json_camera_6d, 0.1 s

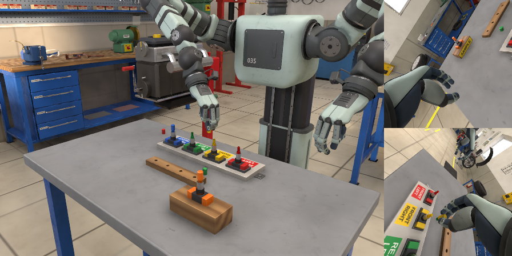R 49 -6 886, 1 94 33, 43 30 -85, 5, tips 13 30 104, 20 48 105, 5 49 105, -8 36 47. L 288 38 658, 0 94 35, 84 -20 51, 20, tips 12 -23 104, 20 -55 105, 5 -55 105, -8 -34 55. Base. Camera 411, 0 -94 -34
{"right": {"position": [0.049, -0.006, 0.886], "rotation": [0.902, -0.148, 0.406, 0.432, 0.296, -0.852], "gripper": 0.005, "thumb": [0.013, 0.030, 0.104], "index": [0.020, 0.048, 0.105], "middle": [0.005, 0.049, 0.105], "ring": [-0.008, 0.036, 0.047]}, "left": {"position": [0.288, 0.038, 0.658], "rotation": [-0.547, -0.292, 0.784, 0.837, -0.196, 0.511], "gripper": 0.020, "thumb": [0.012, -0.023, 0.104], "index": [0.020, -0.055, 0.105], "middle": [0.005, -0.055, 0.105], "ring": [-0.008, -0.034, 0.055]}, "base": [0.000, 0.000, 0.000]}

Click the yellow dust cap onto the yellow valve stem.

{"right": {"position": [0.063, 0.005, 0.891], "rotation": [0.884, -0.162, 0.439, 0.467, 0.291, -0.835], "gripper": 0.000, "thumb": [0.013, 0.036, 0.103], "index": [0.019, 0.045, 0.104], "middle": [0.005, 0.045, 0.104], "ring": [-0.008, 0.036, 0.047]}, "left": {"position": [0.288, 0.038, 0.657], "rotation": [-0.547, -0.292, 0.784, 0.837, -0.196, 0.511], "gripper": 0.019, "thumb": [0.012, -0.023, 0.104], "index": [0.020, -0.055, 0.105], "middle": [0.005, -0.055, 0.105], "ring": [-0.008, -0.034, 0.054]}, "base": [0.000, 0.000, 0.000]}
